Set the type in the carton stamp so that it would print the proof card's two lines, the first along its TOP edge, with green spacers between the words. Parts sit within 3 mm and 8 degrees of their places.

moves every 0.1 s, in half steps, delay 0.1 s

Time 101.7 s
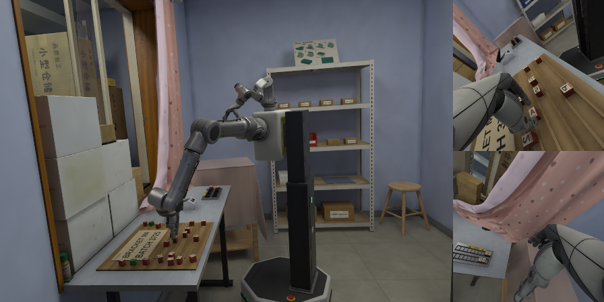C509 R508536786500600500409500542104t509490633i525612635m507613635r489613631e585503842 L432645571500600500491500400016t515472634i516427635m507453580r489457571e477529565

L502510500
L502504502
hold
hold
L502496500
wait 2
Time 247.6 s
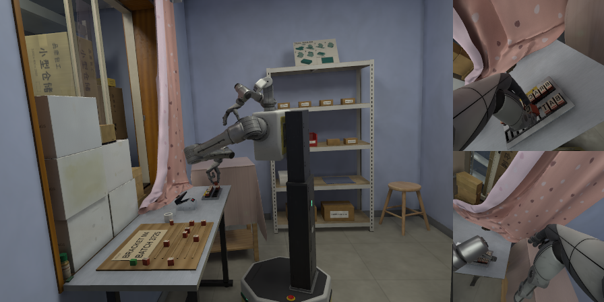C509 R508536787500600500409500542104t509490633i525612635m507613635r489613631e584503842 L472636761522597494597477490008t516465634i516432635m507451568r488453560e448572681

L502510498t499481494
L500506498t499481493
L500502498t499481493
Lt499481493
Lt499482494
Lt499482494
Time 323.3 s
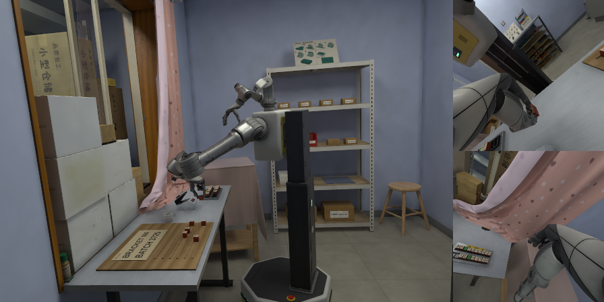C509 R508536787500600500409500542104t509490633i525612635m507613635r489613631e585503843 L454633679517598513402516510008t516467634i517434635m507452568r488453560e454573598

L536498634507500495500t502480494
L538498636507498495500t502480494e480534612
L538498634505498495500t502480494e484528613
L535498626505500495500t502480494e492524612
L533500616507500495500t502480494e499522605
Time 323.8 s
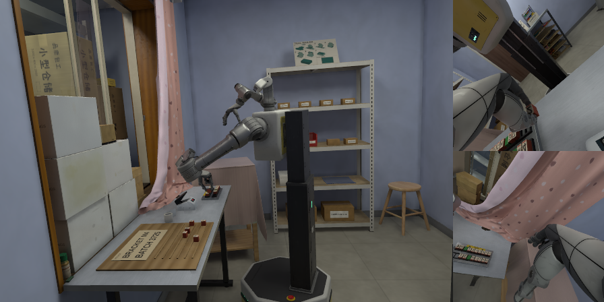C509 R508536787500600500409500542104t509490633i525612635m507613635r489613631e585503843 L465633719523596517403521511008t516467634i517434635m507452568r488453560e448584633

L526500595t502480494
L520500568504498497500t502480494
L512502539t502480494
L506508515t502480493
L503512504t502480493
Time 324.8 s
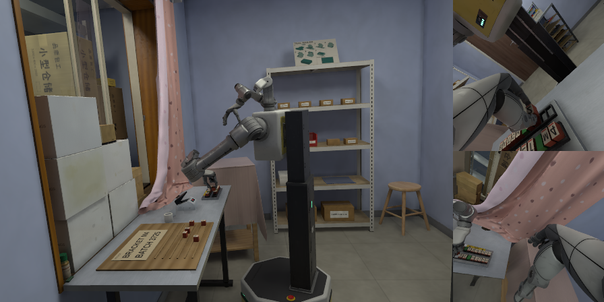C509 R509536787500600500409500542104t509490633i525612635m507613635r489613631e585503842 L469638735525595520403523511008t516467634i517434635m507452568r488453560e449589648

Lt502480494
Lt502480493
Lt502480493
Lt502480493
Lt502480494
Lt502480494
L499498496t502480494
Lt502480494
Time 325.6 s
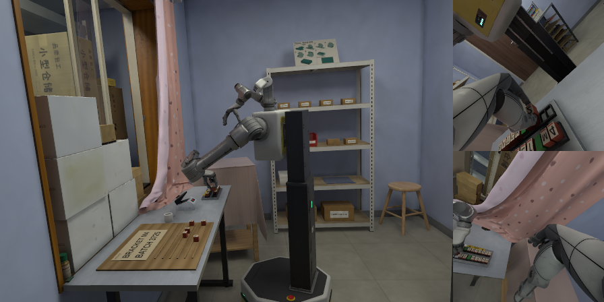C509 R509536787500600500409500542104t509490633i525612635m507613635r489613631e585503842 L469638735525595520403523511008t516467634i517434635m507452568r488453560e449589648

Lt502480493
L501500496t502480493
Lt502480493
Lt501480494
L502504498t501480494
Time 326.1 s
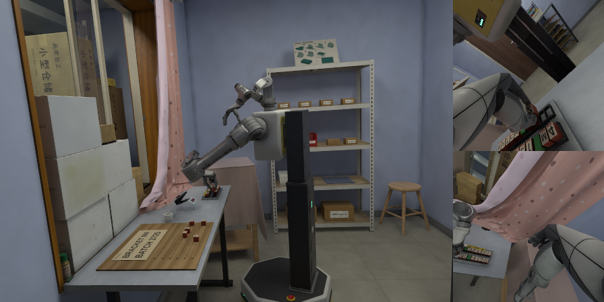C509 R509536787500600500409500542104t509490633i525612635m507613635r489613631e585503842 L469638735525595520403523511008t516467634i517434635m507452568r488453560e449589647

L502514498500502500500t501480494
L504520497500504500500t502480493i503518494
L504518497t502480493
L502514500500500502500t501480494
L502508500t501481494
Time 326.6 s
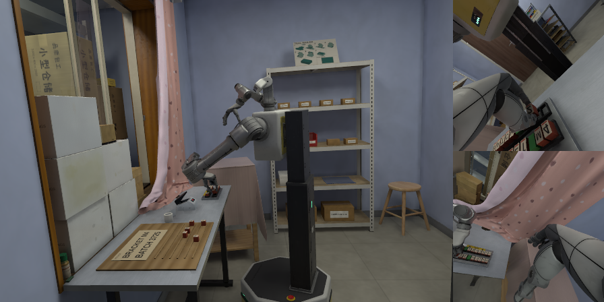C509 R509536787500600500409500542104t509490633i525612635m507613635r489613631e585503842 L469642735525595519404523512008t516466634i517433635m507452568r488453560e450590648

L499504496t501481494i503519493
L497502494500500500500t501481494
L497500494t501481494
L499502496498500502500t501481493
L504504499491500509500t501481494
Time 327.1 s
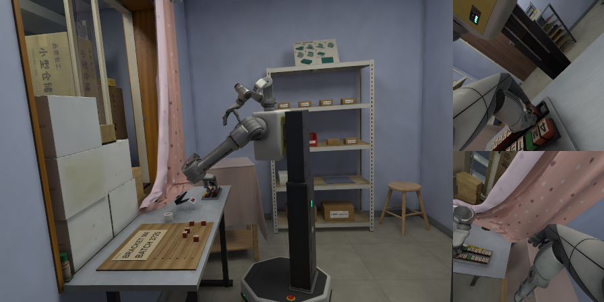C509 R509536787500600500409500542104t509490633i525612635m507613635r489613631e585503842 L469644734525595519403523512008t516466634i517433635m507452568r488453560e451591648

L509506505483500521500t501482494
L511508506478500530500t501482494
L513508508477500534500t501482494
L511506504480500527500t501482494
L506502501t501482494
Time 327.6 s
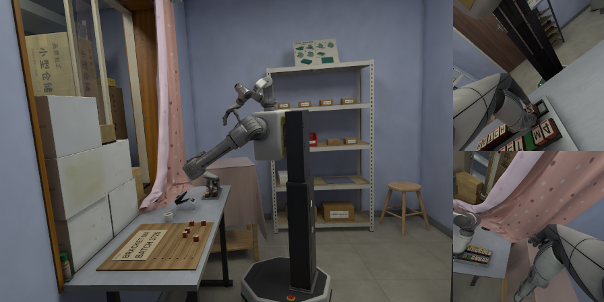C509 R509536787500600500409500542104t509490633i525612635m507613635r489613631e585503843 L470646736503600502401503510008t516466634i516433635m507452568r488453560e449588655

Lt501482494
Lt501482494
Lt501482494
Lt500491497i501510497
Lt500499500i500501500
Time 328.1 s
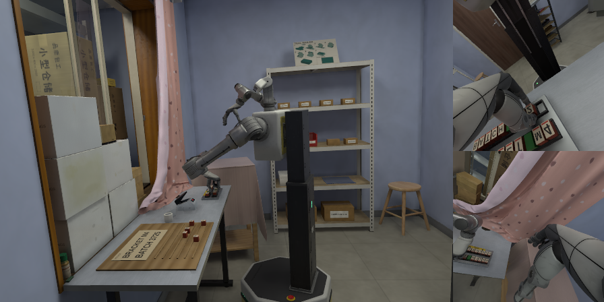C509 R508536787500600500409500542104t509490633i525612635m507613635r489613631e585503842 L471646736500600499400500510008t516466634i516433635m507452568r488453560e449587657

Lt500501500i500499500
hold
Li500499500
Lt500501500
Lt500504500i500496500
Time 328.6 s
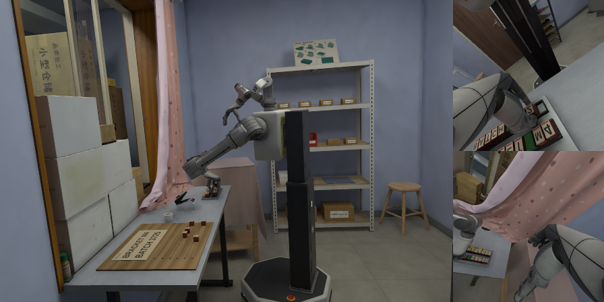C509 R509536787500600500409500542104t509490633i525612635m507613635r489613631e585503842 L471646736500600499400500510011t515468634i516430636m507452568r488453560e449587657

hold
Lm500500502r500501503
Lm500501506r500501505
L500494498m500500506r500501506
L502488498m500503506r501501506
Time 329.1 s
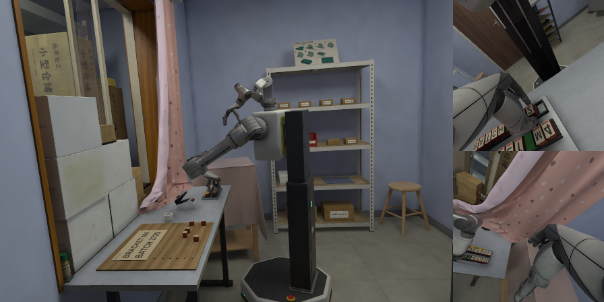C509 R509536787500600500409500542104t509490633i525612635m507613635r489613631e585503842 L471646736500600499400500510016t515472634i516427636m507453572r488454564e449587657

L501478496m500502505r501501505
L499466494m500501504r500502504
L497460482500496500500
L495462464500490500500m500499502r500501502
L489470439500484500500
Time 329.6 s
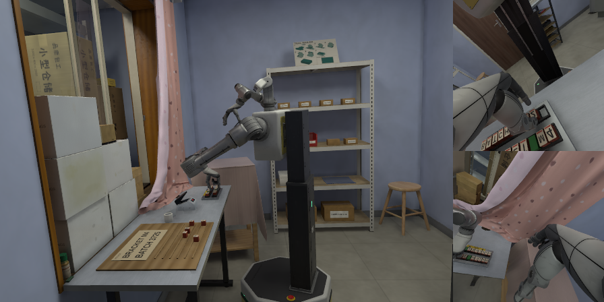C509 R509536787500600500409500542104t509490633i525612635m507613635r489613631e585503842 L470639734500600499400500508016t515472634i516426636m507454578r489456571e447584655

L483480412500476500500m500499502e491486396
L478490390500470498500
L474496377500466498500
L473500373500466500500
L475500372500466500500
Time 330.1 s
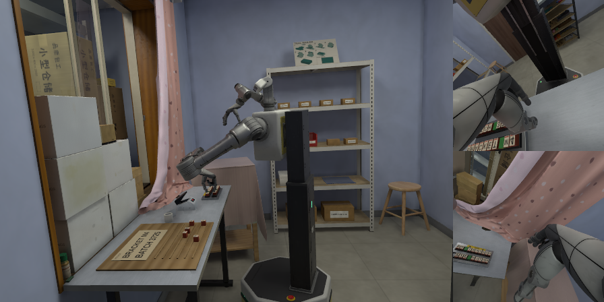C509 R508536787500600500409500542104t509490633i525612635m507613635r489613631e585503842 L465635707500600500402500482016t515472634i516426636m507453580r489457572e447581624

L475500372500466498500
L475500370500464498500
L475500370498464500500
L475500372498466500500
L473500373500466500500
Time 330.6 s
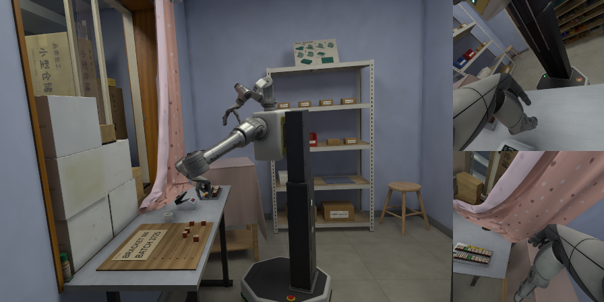C509 R508536787500600500409500542104t509490633i525612635m507613635r489613631e585503843 L458635672500600500413500451016t515472634i516426636m507453580r489457572e461569586

L473500373500466500500
L475498372500466500500
L475498374498466500500e553404446
L475500374498464500500
L475500374500464500500
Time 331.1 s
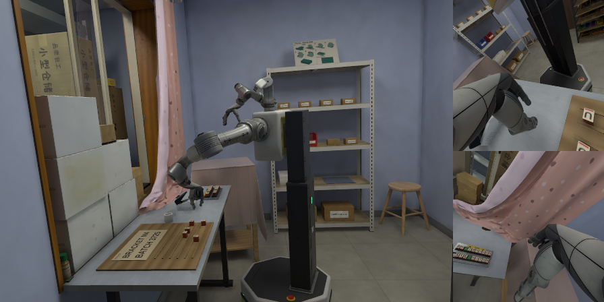C509 R508536786500600500409500542104t509490633i525612635m507613635r489613631e585503843 L451635637500600500434500425016t515472634i516426636m507453580r489457572e479545564

L475498372500466500500
L475498372498466500500
L475500374498466500500
L476502376498466500500
L477506388500468500500
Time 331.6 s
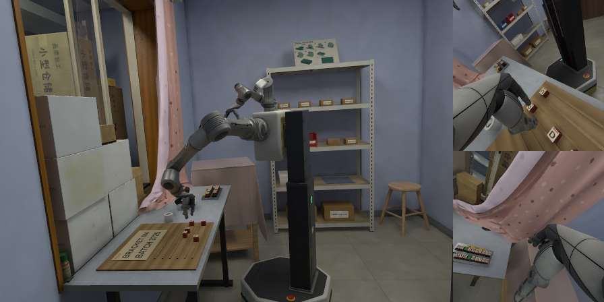C509 R508536787500600500409500542104t509490633i525612635m507613635r489613631e585504843 L444635602500600500462500408016t515472634i516426636m507453580r489457572e488525559

L482512406500474500500
L490516431498482500500
L494518458498490500500
L499516482498494500500
L501514496
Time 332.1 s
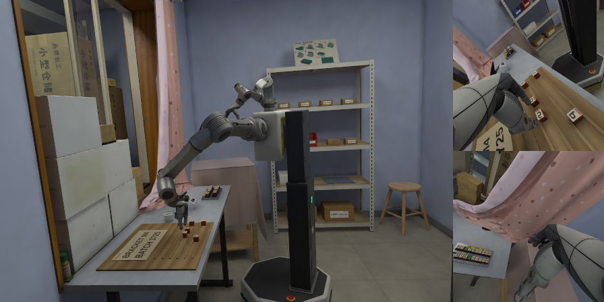C509 R508536786500600500409500542104t509490633i525612635m507613635r489613631e585504843 L440640583500600501480501402016t515472634i516426636m507453580r489457572e490526558

L502508500
hold
hold
L502498502
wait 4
L503498504
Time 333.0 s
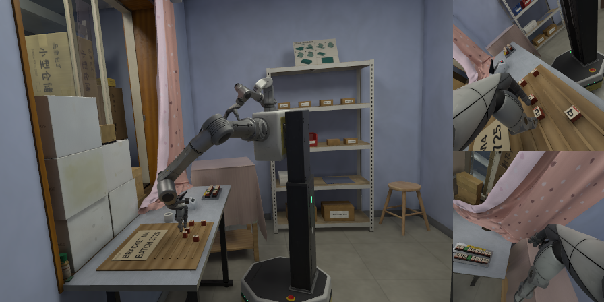C509 R508536786500600500409500542104t509490633i525612635m507613635r489613631e585504843 L440642582500600500480500402016t515472634i516426636m507453580r489457572e490529558

L505496503
L505496503
hold
hold
hold
L508508499i500502499
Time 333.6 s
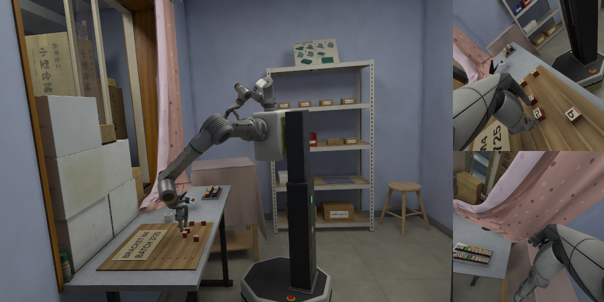C509 R508536786500600500409500542104t509490633i525612635m507613635r489613631e585504843 L440641583500600500480500402016t515472634i516426636m507453580r489457572e490528558

L512516496t500495499i500507498m500500499r500500499
L510522499t500500501i500501500m499500500r500500499
L504524499t500498500i500502500
L502518500t500491498i501509498m500500498r500500498
L502510502t500501500i500498500m500500501r500500501
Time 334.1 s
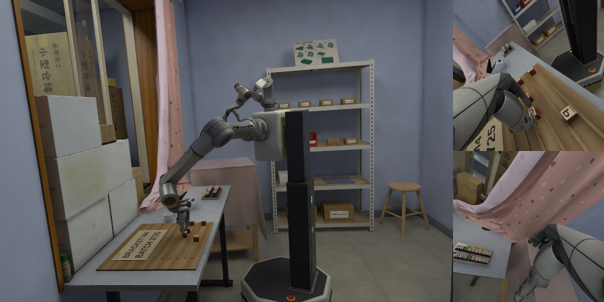C509 R508536786500600500409500542104t509490633i525612635m507613635r489613631e585504843 L441646582500600500480500402013t515471634i517429635m506453580r489457571e491532557

L502502502500500500500t499502501i499496501r500500501
Lt499503501i499495501
L502498500
Li500499500
Lt501497500i500502500
Lt501494500i500505500
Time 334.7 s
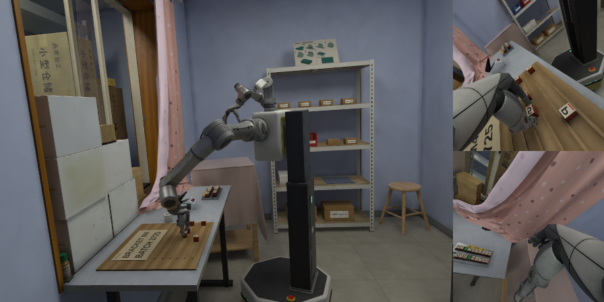C509 R508536786500600500409500542104t509490633i525612635m507613635r489613631e585504843 L441648582500600500480500402014t515471634i516428636m507453581r489457571e491534557

Li500505500
Lt501495500i500506500
Lt500496499i500505499m500500499
Lt501488496i502512496m500500497r500500498
Lt502481493i503519493m500500496r500500497
Lt502480493i503519493r500500497
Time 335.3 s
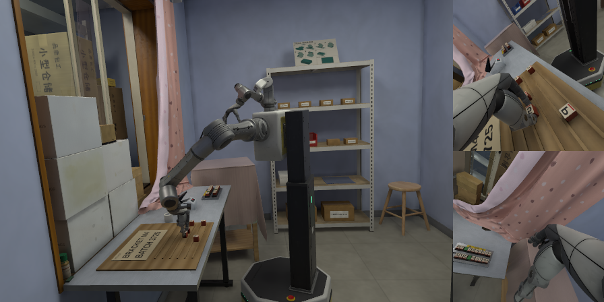C509 R508536786500600500409500542104t509490633i525612635m507613635r489613631e585504843 L441648582500600500480500402007t516466634i517432635m507453578r489457569e491534557

Lt502479493i503519493m500500497r500500497
L502490502t502480493m500500497r500500497
L502482502t502480493m500500497r500500497
L502468502t502480493m500500497r500499497
L503458504t501480493m500500497r500499497
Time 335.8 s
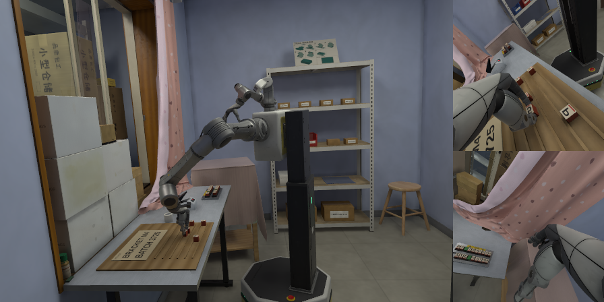C509 R508536786500600500409500542104t509490633i525612635m507613635r489613631e585504843 L441646583500600500480500402007t516466634i516432635m507453574r489456565e491532557

L506452513500504500500t501480493m500500497r500499497
L508452529502508500500t501480493m500500497r500499497
L512460557504516501500t501480493m500500497
L518470584504524501500t501480493m500499498r500499499
L524482606507530503500t501480493i503520493m500499498r500499499
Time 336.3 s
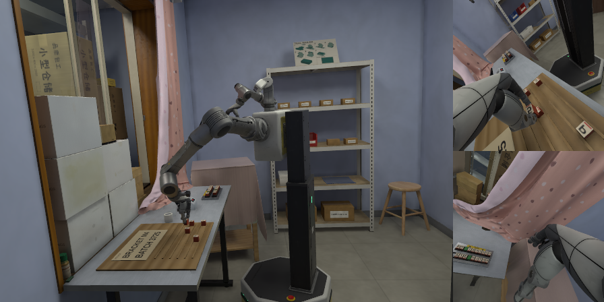C509 R508536786500600500409500542104t509490633i525612635m507613635r489613631e585504843 L443635592499600502472501404007t516466634i516432635m507453569r489455561e490522559

L528492619508536503500t501480494m500499499e486524502
L527496629508538503500t501480494e482548501
L525496632508538501500t501480493e476566503
L527498629510536501500t501480493
L527498629510536501500t501480493
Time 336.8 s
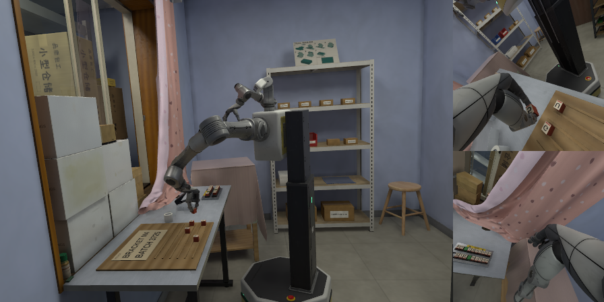C509 R508536787500600500409500542104t509490633i525612635m507613635r489613631e585503843 L449633625499600508441506419008t516466634i516432635m507452568r489454560e486530560

L529498629510536501500t501480493
L527498629510538501500t501480493
L525498630510538499500t501480493
L527498629510536499500t501480493e436596576
L525498630510536499500t501480493e433586591
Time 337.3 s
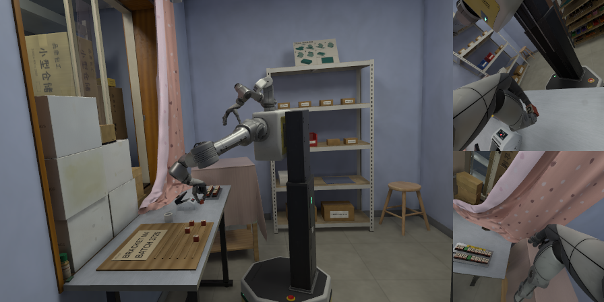C509 R508536787500600500409500542104t509490633i525612635m507613635r489613631e585503843 L456633661504599517417513446008t516466634i516432635m507452568r489454560e474556569

L525498630508536499500t501480493e433580607
L525498630508536497500t501480493e435574621
L527498629508536497500t501480493e441564632
L527500629508538497500t501480493e448556641
L525498628507536495500t501480493e455544648
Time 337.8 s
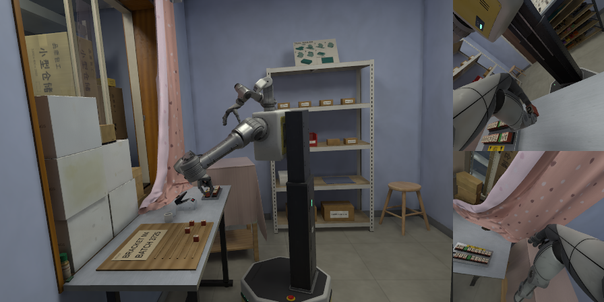C509 R508536787500600500409500542104t509490633i525612635m507613635r489613631e585503843 L462633697513597520404518478008t516466634i516432635m507452568r489454560e456577599

L524498622507534495500t501480493e465532647
L523498612508532497500t501480493
L519498590506526497500t501480493
L514498565504518497500t501480493
L507502535502510500500t501480493
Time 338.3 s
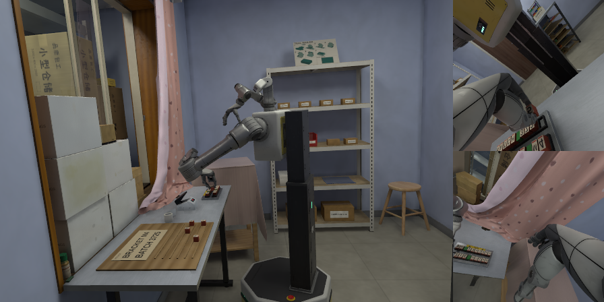C509 R508536787500600500409500542104t509490633i525612635m507613635r489613631e585503842 L468633727524595520403523508008t516466634i516432635m507452568r489454560e447585636

L504506514502504500500t501480493
L502510502t501480493
L502514498t501480493
L502514498t501480493
L500512498t501480493
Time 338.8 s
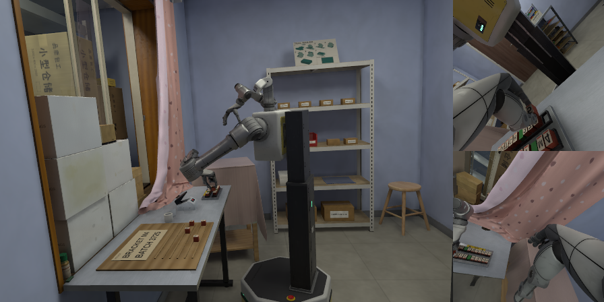C509 R509536787500600500409500542104t509490633i525612635m507613635r489613631e585503842 L469636730525595520403523511008t516466634i516432635m507452568r489454560e448586643

Lt501480493
L501502496t501480493
Lt501480493
Lt501480493
Lt501480493
Lt501480493
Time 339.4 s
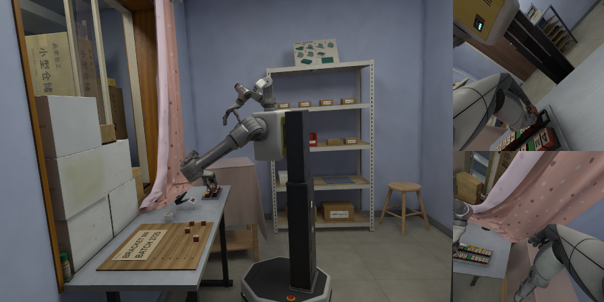C509 R509536787500600500409500542104t509490633i525612635m507613635r489613631e585503842 L469638730525595520403523511008t516466634i516432635m507452568r489454560e448587642

Lt501480493
Lt501480493
L499500496t501480493
Lt501480493
Lt500480493
Lt500480493
Lt500480493
Lt500480493
L501504496500502500500t500480493
L501514496498504500500t500480493
L502520498498504500500t500480493
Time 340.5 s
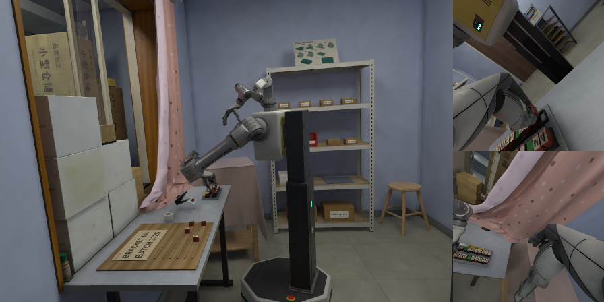C509 R509536787500600500409500542104t509490633i525612635m507613635r489613631e585503842 L468639729525595519403523512008t516466634i516432635m507452568r489454560e448587642

L502518500t500480493
L502514500t500480493
L502508498t500480493
L499504496t500480493
L497502494t500480493
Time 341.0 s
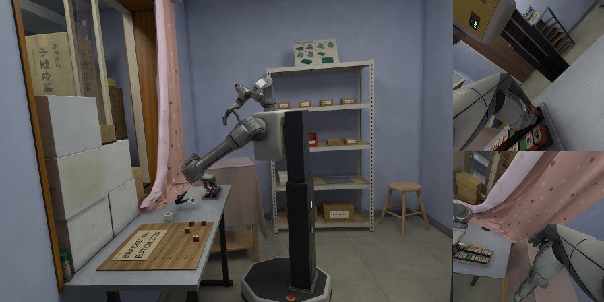C509 R509536787500600500409500542104t509490633i525612635m507613635r489613631e585503842 L468643729526595518404523513008t516466634i516432635m507452568r489454560e449589644

L495502495498500502500t500480493
L497502496t500480493
L504504499493500509500t500481494
L509506505485500520500t500481494i504521493
L511508508478500530500t500481494
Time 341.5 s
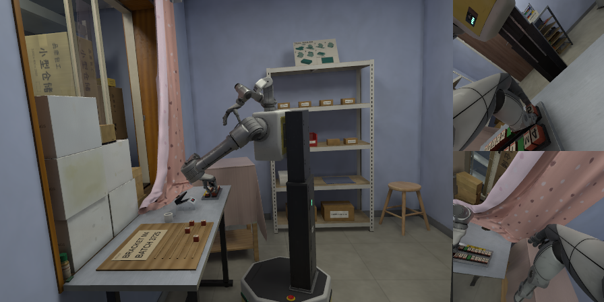C509 R509536787500600500409500542104t509490633i525612635m507613635r489613631e585503842 L468644729521597514403519512007t516465634i516432635m507452568r489454560e449589645

L513508508475500534500t500481494
L511506506480500527500t500481494
Lt500481493
L502498498498500502500t500481493
Lt500481493
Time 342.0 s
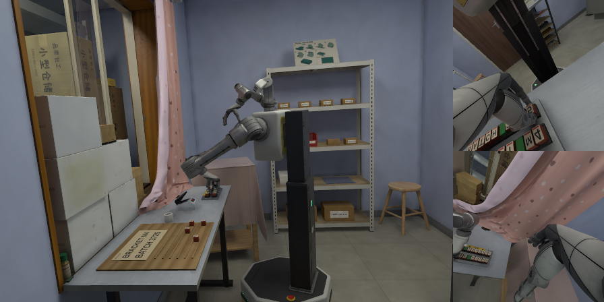C509 R509536787500600500409500542104t509490633i525612635m507613635r489613631e585503842 L470646731501600498401501511007t516465634i518432636m507452568r489454560e447585652

Lt500481494
Lt500490498i501511497
Lt500500501i500501500
Lt500501500i500499500
hold
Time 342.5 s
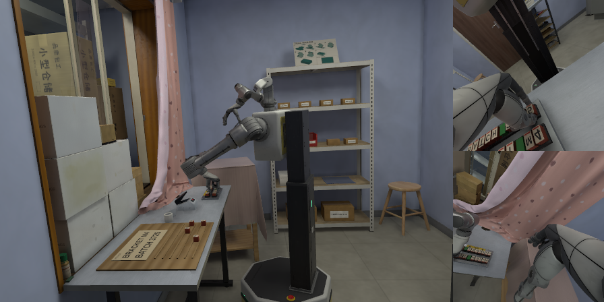C509 R509536787500600500409500542104t509490633i525612635m507613635r489613631e585503842 L470646731501600498401501511010t516467635i518431636m507452568r489454560e447585653

Lt500500499i500499500
Lt500501500
Lt499505499i500496499m500500501r500500501
Lt499505500m500501506r500502505
Li499497500r500501506
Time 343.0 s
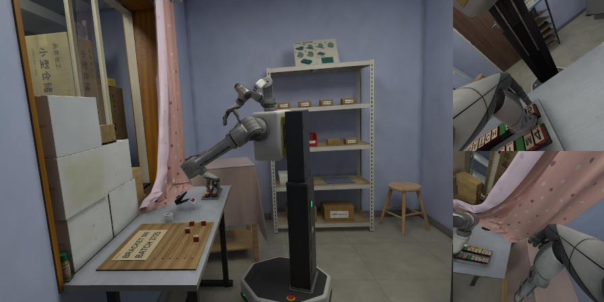C509 R509536787500600500409500542104t509490633i525612635m507613635r489613631e585503842 L470646731501600498401501511014t515470634i518428635m507452568r489454561e447585653

Li499499500m500500507r500501506
L502494498m500500506r500501506
L502488498m500500506r500501505
L502476498r500501503
L500460498e488476504
